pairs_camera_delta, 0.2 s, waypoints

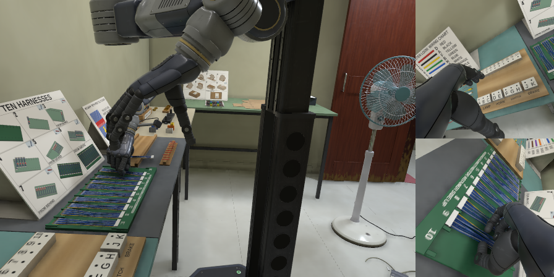R -286 121 976, -13 95 29, -3 29 -96, 9, tips 18 30 107, 18 63 108, 6 44 67, -10 41 60, -22 41 54. L -87 0 465, -4 96 28, 98 -1 19, 96, tips 15 12 123, 21 -106 124, 4 -106 125, -13 -107 122, -28 -104 102. Base. Camera 411, 4 -96 -28

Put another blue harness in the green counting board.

R: position x=+1 y=-4 z=-1 rotation rx=-0.2 ry=+0.3 rz=-1.1 grip=+4 thumb thumb_x=+0 thumb_y=-3 thumb_z=+0 index index_x=+0 index_y=+3 index_z=+0 middle middle_x=+0 middle_y=+0 middle_z=+0 ring ring_x=+0 ring_y=+0 ring_z=+0 little little_x=+1 little_y=-1 little_z=+1 | L: position x=+0 y=+0 z=+0 | base forward=+0 left=+0 turn_left=+0.0
